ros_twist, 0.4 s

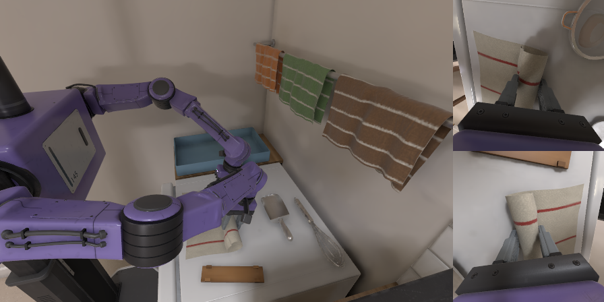R 527 -102 34, -30 0 -95, -95 0 30, 41. L 527 49 34, -30 0 -95, 95 0 -30, 41. Base. Camera 430 -536 644, 16 81 -57, 98 -22 -2

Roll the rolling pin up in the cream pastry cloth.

right_twist: {linear: {x: -0.011, y: 0.000, z: 0.010}, angular: {x: 0.00, y: -0.32, z: 0.00}}
right_gripper: {position: 0.031}
left_twist: {linear: {x: -0.011, y: 0.000, z: 0.010}, angular: {x: 0.01, y: -0.33, z: 0.00}}
left_gripper: {position: 0.031}
cmd_vel: {linear: {x: 0.000, y: 0.000}, angular: {z: 0.000}}
